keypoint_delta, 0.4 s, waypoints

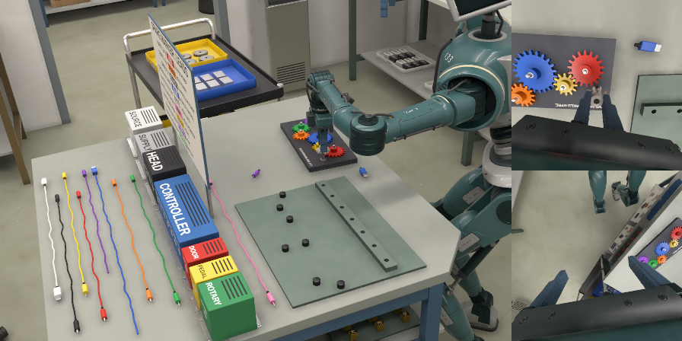R 381 635 1999, 0 100 0, -39 0 -92, 110. L 126 919 1619, 0 100 0, 7 0 -100, 20. Base. Camera 986, -4 52 85, 100 8 0

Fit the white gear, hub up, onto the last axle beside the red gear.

L500514500499500520502500480
